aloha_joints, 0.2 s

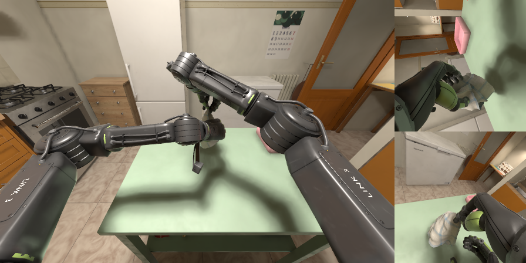R joints 101 -2 -74 58 43 -109 93, 624 -21 1065, 20 -1 -98, 69 -71 15, 0, tips 11 56 119, 21 42 123, 3 62 125, -13 48 122, -27 50 109. L joints 91 23 -85 108 41 -62 1, 544 -37 977, 75 16 -64, -21 98 0, 43, tips 14 -18 124, 21 -76 126, 4 -76 126, -12 -77 122, -27 -79 109. Torso joints 325. Base. Camera 111 3 1309, 81 2 -58, 2 -100 0
[1.581, 0.397, -1.476, 1.890, 0.713, -1.089, 0.019, 0.45, 0.014, -0.018, 0.124, 0.021, -0.076, 0.126, 0.004, -0.076, 0.126, -0.012, -0.077, 0.122, -0.027, -0.079, 0.109, 1.758, -0.027, -1.300, 1.019, 0.743, -1.900, 1.628, 0.00, 0.011, 0.056, 0.119, 0.021, 0.042, 0.123, 0.003, 0.062, 0.125, -0.013, 0.048, 0.122, -0.027, 0.050, 0.109, 0.325, 0.000, 0.000, 0.000]

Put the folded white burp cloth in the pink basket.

[1.568, 0.450, -1.481, 1.872, 0.779, -0.956, -0.107, 0.46, 0.015, -0.018, 0.124, 0.021, -0.077, 0.126, 0.004, -0.076, 0.126, -0.012, -0.077, 0.122, -0.027, -0.079, 0.109, 1.758, -0.028, -1.300, 1.019, 0.743, -1.901, 1.628, 0.00, 0.020, 0.080, 0.103, 0.018, 0.025, 0.113, 0.005, 0.050, 0.120, -0.013, 0.048, 0.122, -0.027, 0.050, 0.109, 0.325, 0.000, 0.000, 0.000]
